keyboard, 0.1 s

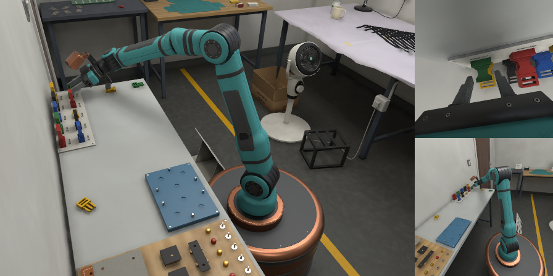R -573 733 1304, -81 46 -35, 40 1 -91, 48. Base. Camera 1632, 2 60 80, 100 -4 0

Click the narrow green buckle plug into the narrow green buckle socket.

> d2 r1 w1 l1
